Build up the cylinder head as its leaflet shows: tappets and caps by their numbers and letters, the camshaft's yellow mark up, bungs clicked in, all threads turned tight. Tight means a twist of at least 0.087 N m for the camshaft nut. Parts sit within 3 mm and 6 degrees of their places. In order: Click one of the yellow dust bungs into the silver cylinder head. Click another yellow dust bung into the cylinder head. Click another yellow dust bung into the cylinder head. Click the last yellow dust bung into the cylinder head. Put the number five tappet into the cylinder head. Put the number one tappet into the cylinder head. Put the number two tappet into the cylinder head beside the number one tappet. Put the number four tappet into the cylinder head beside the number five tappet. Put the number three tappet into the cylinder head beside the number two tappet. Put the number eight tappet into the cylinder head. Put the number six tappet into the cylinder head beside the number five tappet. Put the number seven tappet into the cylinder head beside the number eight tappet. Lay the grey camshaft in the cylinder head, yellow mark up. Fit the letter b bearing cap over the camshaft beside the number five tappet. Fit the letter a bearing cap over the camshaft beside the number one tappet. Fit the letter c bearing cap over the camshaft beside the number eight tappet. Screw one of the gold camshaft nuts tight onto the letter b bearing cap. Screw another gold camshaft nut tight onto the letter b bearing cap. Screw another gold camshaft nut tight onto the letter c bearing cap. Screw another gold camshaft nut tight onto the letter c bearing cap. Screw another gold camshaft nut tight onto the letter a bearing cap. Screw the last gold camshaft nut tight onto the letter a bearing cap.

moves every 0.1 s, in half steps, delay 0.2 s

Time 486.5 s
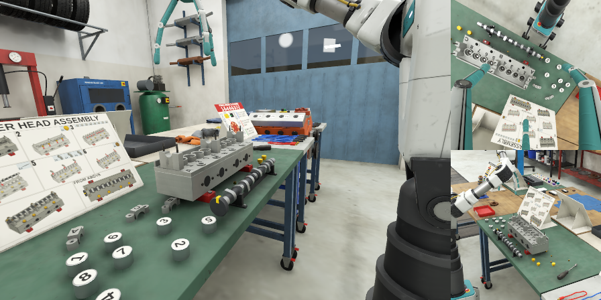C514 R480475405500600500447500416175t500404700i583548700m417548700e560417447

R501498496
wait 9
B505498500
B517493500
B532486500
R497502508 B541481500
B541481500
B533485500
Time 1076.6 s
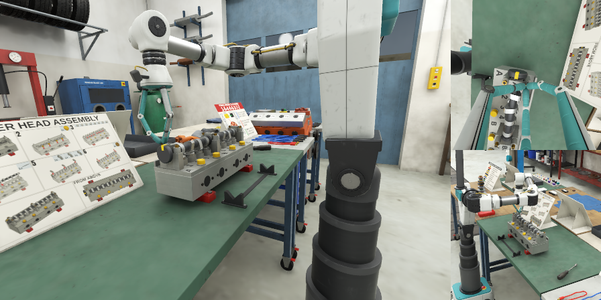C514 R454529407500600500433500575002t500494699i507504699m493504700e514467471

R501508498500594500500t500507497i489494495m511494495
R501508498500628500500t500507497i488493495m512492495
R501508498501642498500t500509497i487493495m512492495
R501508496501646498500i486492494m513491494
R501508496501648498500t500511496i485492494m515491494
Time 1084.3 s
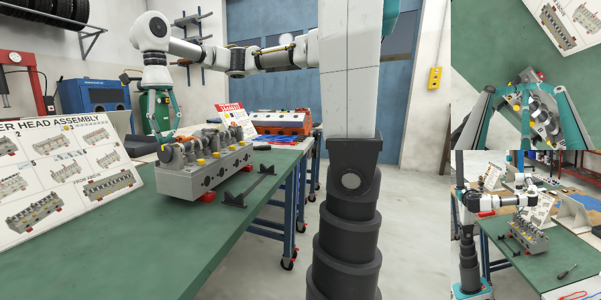C514 R454529407500600500522500598000t500495699i505502698m495503698e514469471

R499514497500614500500
R501514498500582500500
hold
hold
R499514497
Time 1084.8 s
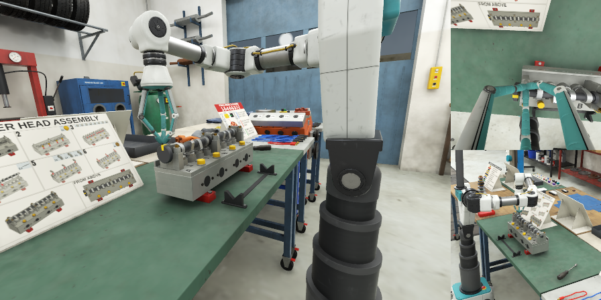C514 R454529407500600500583500556000t500496699i505502698m495503698e513469471

hold
R499514497500506500500
R499514497500530500500
R499514497500560500500e503520502
R499514497500580500500
R499514497500588500500
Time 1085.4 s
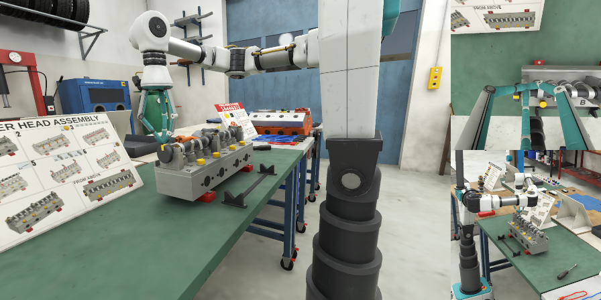C514 R454529407500600500587500550000t500496698i505502698m495503698e513469471

R499514497500590500500
R499514497500590500500
R499514497501590498500
R499514497500592500500
R499514497500592500500
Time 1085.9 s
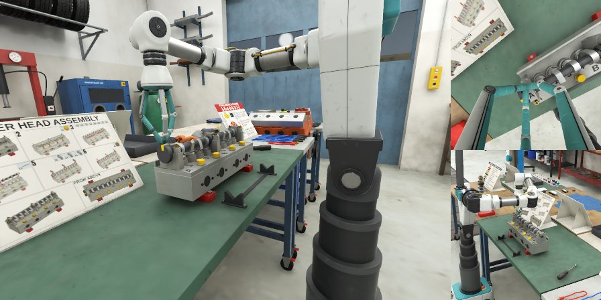C514 R454529407500600500600500491000t500496699i505502698m495503698e513471471

R501514498500586500500
R499514497500562500500
hold
hold
hold
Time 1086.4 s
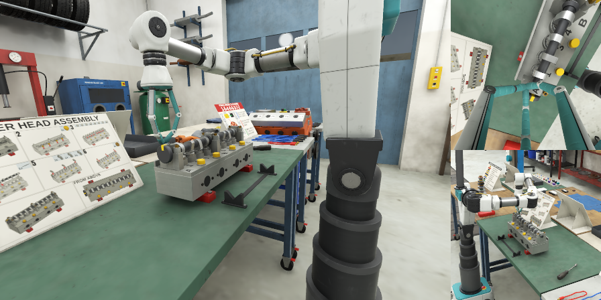C514 R454529407500600500576500436000t500495699i505502698m495503698e513472470

hold
R499514497501530498500
R499514497501560498500
R499514497500582500500
R501514498500588500500
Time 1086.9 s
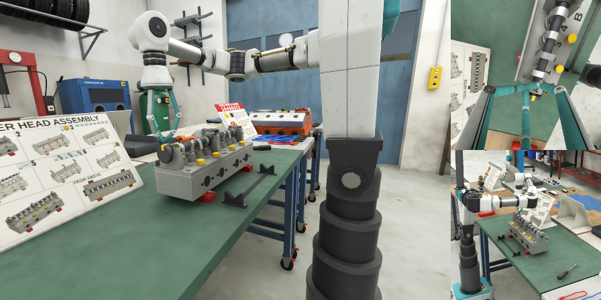C514 R454529407500600500571500430000t500495699i505502698m495503698e513472470

R501514498500590500500
R501514498500592500500
R501514498501592498500
R501514498500586500500
R501514498501562498500
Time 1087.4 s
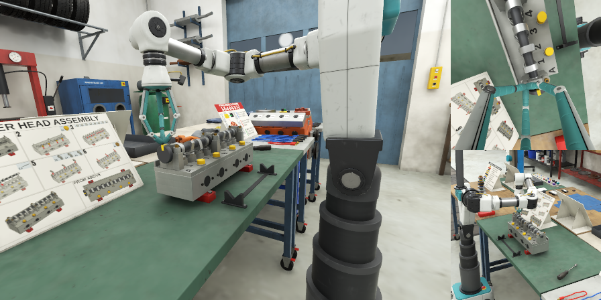C514 R454529407500600500517500402000t500495699i505501698m495502698e513473470

hold
hold
hold
hold
R501514498500532500500
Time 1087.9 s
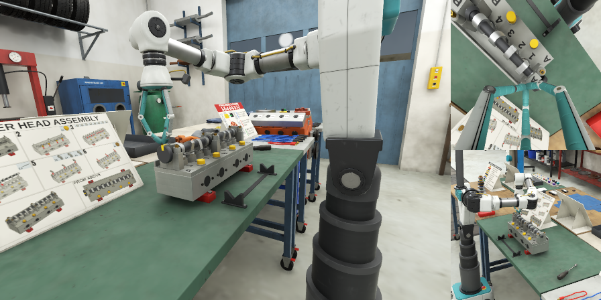C514 R454529407500600500478500402000t500495699i505502698m495502698e513474470

R501514498500556500500
R501514498500554500500
R501514498501532498500
hold
hold
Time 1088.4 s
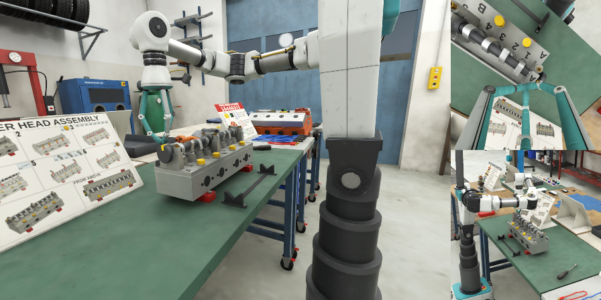C514 R454529407499600500457499410000t500495699i505502698m495502698e513474470

hold
R501510498t500533483m542476474
R501506498500500500500t500523488i468483482m531482482
R501498498t500504497i490496495m509495495
R501486498t500490501i507506501m493505501e502482504
R501478498t500489502i509507501m490506501e502470504
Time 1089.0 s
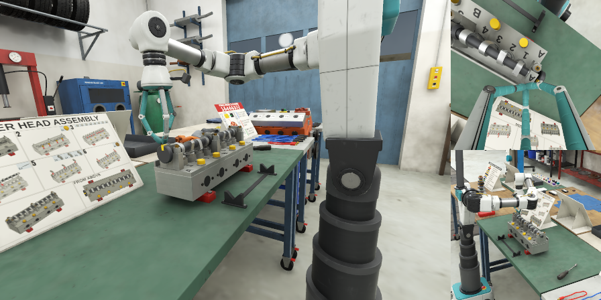C514 R454529407500600500453500412000t500495698i505501698m495502698e513474470

R501474498t500490502m490506502e502464504
R502482497m495503501
hold
hold
hold
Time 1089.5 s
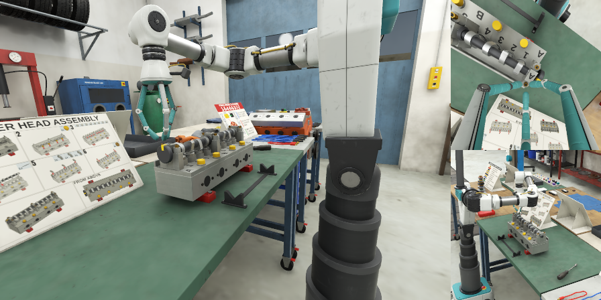C514 R454526407500600500453500412020t500484700i514508699m486508700e513469471

R502502497501500498500t500505500i496498500m504498500
R502508497501492498500
R501508498501454498500t500505500i496498500m504497500
R501504498500410500500m502499499
R501500498500376500500t500509497i490494496m510494496
R502498497500364500500t500501500i499499500m502499500
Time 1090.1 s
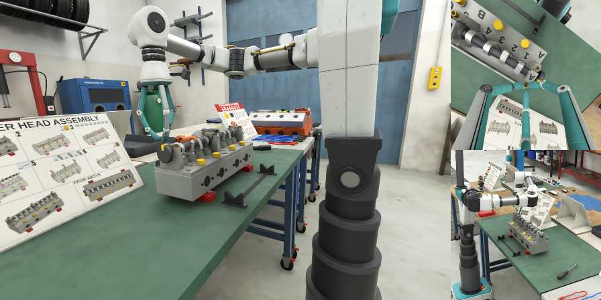C514 R454527407501600500459500409011t500489700i510506699m489506700e513469471

R502500497500360500500t500505498i494497498m505497498
R502500497500360500500t500497501i502501502m498501502
R501500498500360500500m498501501
R499498497502360501500
R499498497502360501500
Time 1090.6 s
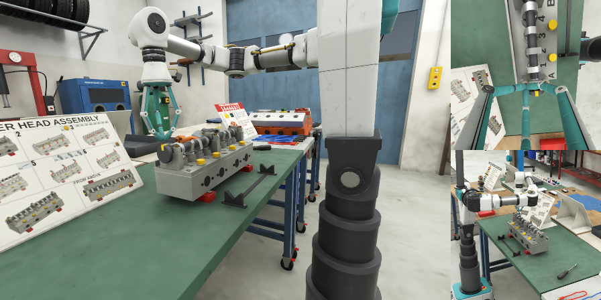C514 R454527407501600500552500415001t500493698i506504698m494503698e513468471

R501498496500360500500
R502498497500360500500
R501498498500360500500
R501498498500360500500
R499498497500360500500
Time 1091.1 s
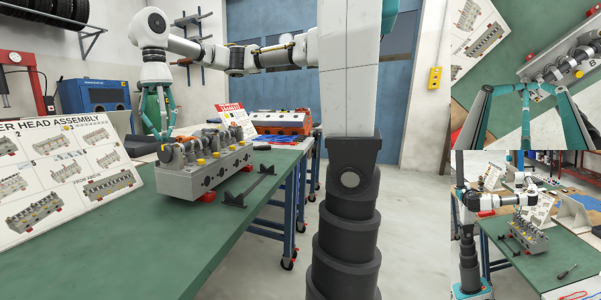C514 R454527407500600500600500502005t500491699i508504700m492504699e513467471

R499498497500360500500
R501498498500360500500
R502498497500360500500
R502498497500360500500
R501498496500360500500
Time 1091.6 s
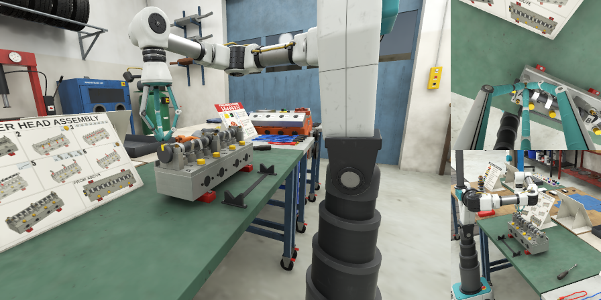C514 R454527407500600500549500587005t500491699i508504700m492504699e514467471

R499498497500360500500
R499500497500360500500
R501500498500360500500
R501498498500360500500
R501498498500360500500
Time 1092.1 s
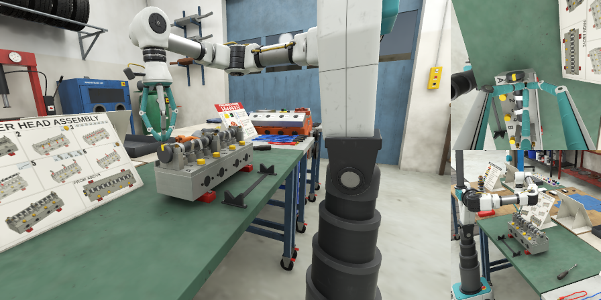C514 R454527407500600500450500587005t500491699i508504700m492504699e514466471

R501504496500360500500
R501512496500368500500
R501516496500406500500
R499514497500450500500
R501510498
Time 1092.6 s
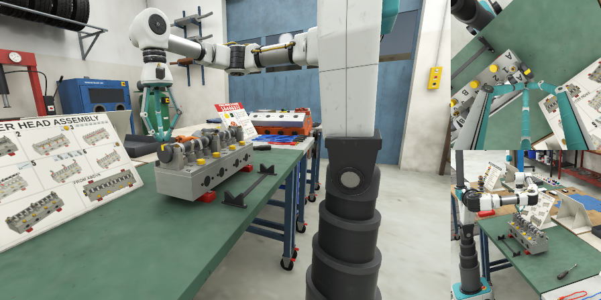C514 R454528407500600499400500502005t500491699i508504700m492504699e514466472

hold
Rt500499501
hold
Rt500498502
Rt500500502i497498500m502499500
R498512499t500502501i495497500m504498500
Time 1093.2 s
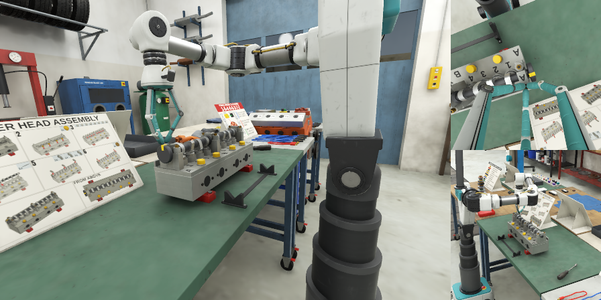C514 R454529407500600499402500480004t500492698i508504700m492504699e514467472

R498516499t500503501
Rt500504500i499499499m500501500
Ri499500499m500500499
Rt500501500i497498499m502499499
Rt500508497i487492494m513492495
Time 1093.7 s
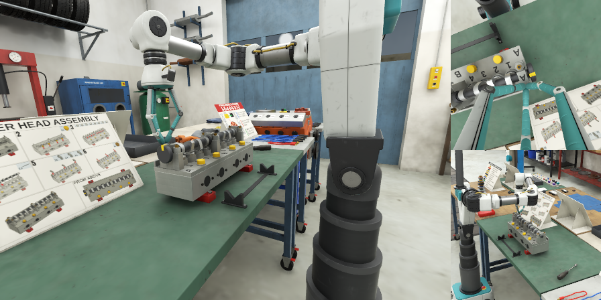C514 R455529407501600499402500480002t500494699i506504700m493505700e514467471

Rt500519492i473484486m527484487
Rt500530485i459477474m540477475
Rt500531484i457477473m542478474
Ri456477473
Rt500531484m542477474
hold
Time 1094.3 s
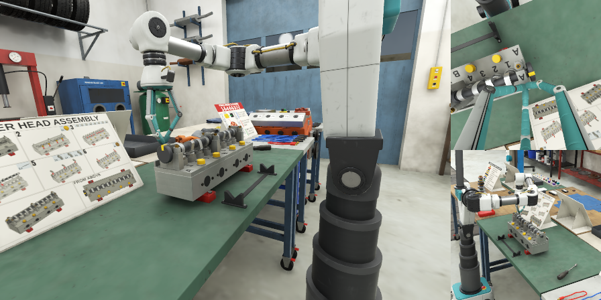C514 R454529407500600499402500480000t500496698i506500699m494502698e514467471

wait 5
R501514498501526498500
R501514498501552498500
R501514498501572498500
R501514498501580498500
R501514498501580498500
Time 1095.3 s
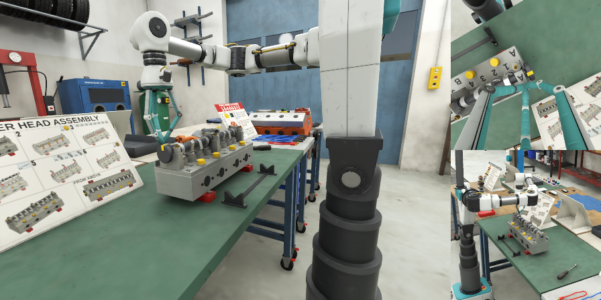C514 R454529407500600499400500497000t500496698i506500699m494502699e514467472

R501514498501576498500
R501514498501556498500
hold
hold
hold
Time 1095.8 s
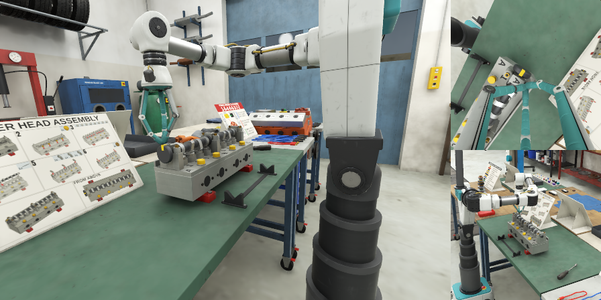C514 R454529407500600499411500545000t500496698i506500699m495502699e514468472

hold
R501510498t500527486i459480476m538479477
R501506498501500498500t500512494i477490489m520489489
R504496498t500493502i500503499m499501499
R504486498t500486503i508508501m491506501
R504478498
R502474497
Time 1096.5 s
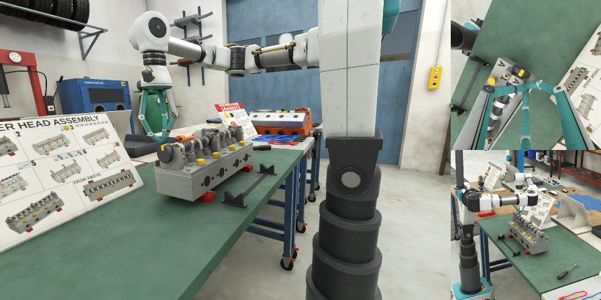C514 R454529407500600499412500547000t500495697i506501699m495503698e514467471

R501482496
R499490497
hold
hold
hold
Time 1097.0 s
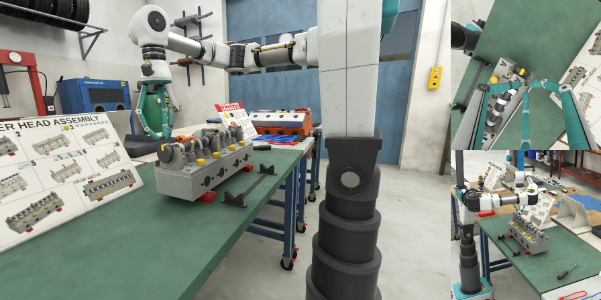C514 R454526407500600499412501547020t500484699i514508700m486508699e514466471

R502504497502500501500t500503500i497499500m502499500
R501510496502508501500t500505500i495498500m504498500
R501510496502544501500t500505500i495497500
R499506497502588501500t500504500m504498500
R499500497500622500500t500504499i495496498m505497498
R502498497500634500500t500512496i485491494m515491494
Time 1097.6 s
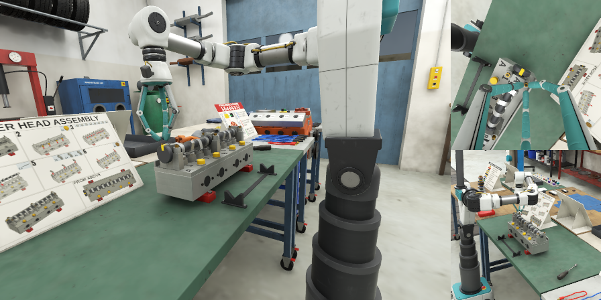C514 R454527407500600500415500553011t500488699i510506700m489507699e514466471

R502498497500638500500t500502499i498499499m502499499
R501498498500638500500t500497501i503502501m497502502
R499500497500638500500m497502502
R499498497500638500500
R499500497500638500500i501501501
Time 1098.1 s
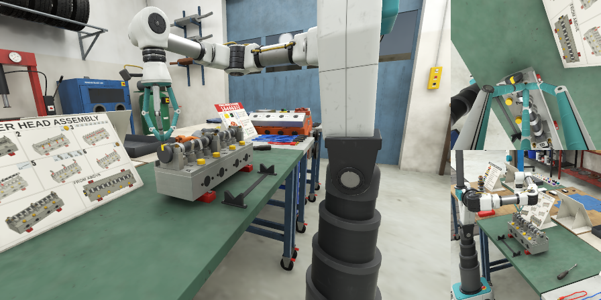C514 R454527407500600500494500600002t500492698i506503698m494504698e514466471

R502500497500638500500
R502506497500638500500
R502510497501630498500
R499514497501592498500e500518500
R499514497
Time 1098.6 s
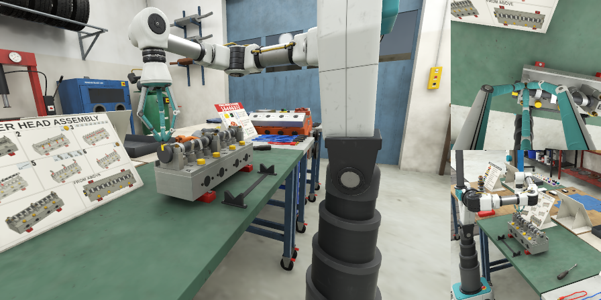C514 R454527407500600500582500557006t500490699i508505700m492505699e514467471

R501510498502516501500
hold
hold
R498508499m497500502
hold
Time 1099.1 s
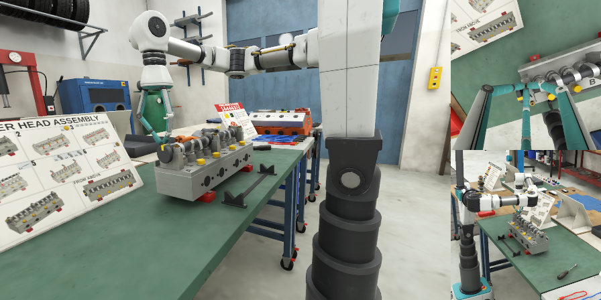C514 R454529407500600500598500519005t500490699i508505700m494505698e514469471

Rt500502500i497498500m498499502
R500512500t500504500i496497500m500498502
R500514500i495497500m501498502
R498516499t500504501i495497500
R497516501t500499500m502498501
hold
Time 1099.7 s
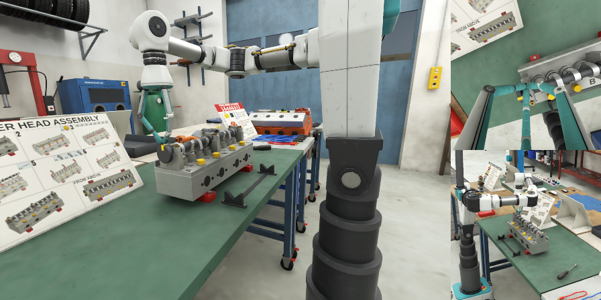C514 R454529406500600500598500519001t500493699i506503700m494504698e514469471

hold
Rm503498501
Rt500506498i491493496m508496497
Ri490493496
Rt500506498
Rt500507498i488492495m509495496
Rt500508497i487491494m511494495
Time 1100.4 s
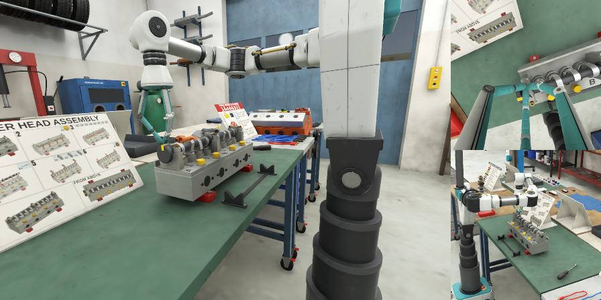C514 R454529407500600500598500519000t500494699i505504699m495503699e513469471

Rt500509497i486491494m512493495
Rt500510496i484490493m514492494
Rt500511496i483489493m515491494
Rt500512496i482488492m516491493
Rt500513495i480487491m518490492
Rt500514494i479486490m519489491
Rt500515494i478486489m520488490
Rt500517493i476485488m522488489
Rt500518493i475484488m523487489
Ri474483487m524486488
Rt500520492i473483486m525485487
Rt500521491i471482485m527485486
Rt500522491i470481484m528484485
Rt500523490i469481483m529483484
Rt500524489i468480482m530482483
Rt500525489i467479481m532482482
Rt500526488i465478480m533481481
Rt500527487i464478478m534480480
Rt500528487i463477478m535480479
R499514497500504500500t500529486i462476476m536479478
R499514497500528500500t500530485i461476475m537478477
R499514497500556500500t500531485i460475474m538478476
R499514497500578500500t500532484i458475473m539477475
R500514500500580500500t500533483i456474472m540476474
